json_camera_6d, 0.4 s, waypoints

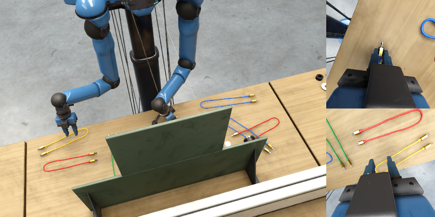R -486 130 1579, 8 76 64, -100 9 1, 37. L 56 61 1731, 35 36 86, 55 67 -50, 15. Base. Camera 1473, -6 -57 -82
{"right": {"position": [-0.486, 0.130, 1.579], "rotation": [0.057, 0.642, -0.765, -0.995, 0.095, 0.006], "gripper": 0.037}, "left": {"position": [0.056, 0.061, 1.731], "rotation": [0.757, -0.653, -0.039, 0.550, 0.667, -0.502], "gripper": 0.015}, "base": [0.000, 0.000, 0.000]}

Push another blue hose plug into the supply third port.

{"right": {"position": [-0.486, 0.130, 1.579], "rotation": [0.057, 0.642, -0.765, -0.995, 0.095, 0.006], "gripper": 0.037}, "left": {"position": [0.056, 0.055, 1.721], "rotation": [0.777, -0.630, -0.005, 0.535, 0.663, -0.524], "gripper": 0.000}, "base": [0.000, 0.000, 0.000]}
